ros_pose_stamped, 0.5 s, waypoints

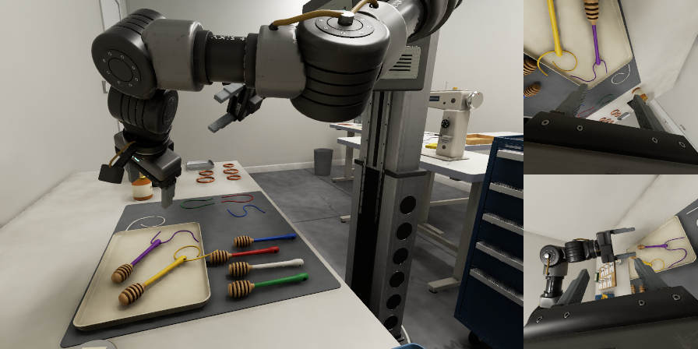R 461 114 293, 75 55 -36, 11 -65 -75, 80. L 612 182 155, 10 -59 -80, 66 -56 49, 80. Base. Camera 551 744 332, -28 -92 -28, -96 29 -1
right_pose: {position: {x: 0.4611, y: 0.1142, z: 0.2930}, orientation: {x: -0.816, y: 0.128, z: -0.398, w: 0.399}}
right_gripper: {position: 0.0803}
left_pose: {position: {x: 0.6119, y: 0.1816, z: 0.1549}, orientation: {x: 0.881, y: 0.354, z: -0.066, w: 0.307}}
left_gripper: {position: 0.0798}
base: {forward: 0.0000, left: 0.0000, turn_left: 0.000}

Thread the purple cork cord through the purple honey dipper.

finished: true
